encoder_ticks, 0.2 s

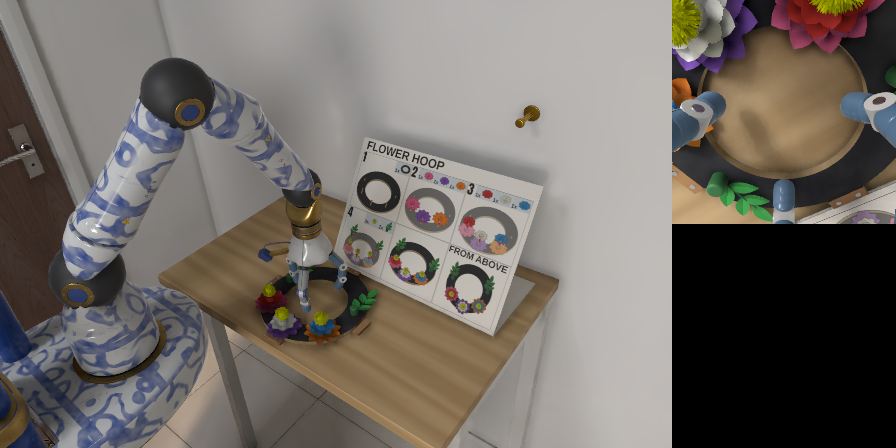R joints 46 32 31 121 -28 35 -20, 427 -127 43, 0 1 -100, 91 42 0, 89, tips 0 -53 146, 45 26 147, -45 26 147. Torso joints 516. Base. Camera -163 -756 777, 61 57 -56, 64 -77 -8
2566,2417,2400,3421,1729,2441,1823,89,0,-53,146,45,26,147,-45,26,147,516,0,0,2048

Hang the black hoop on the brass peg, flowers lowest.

2560,2421,2394,3420,1723,2437,1828,91,0,-56,147,48,28,147,-48,28,147,516,0,0,2048
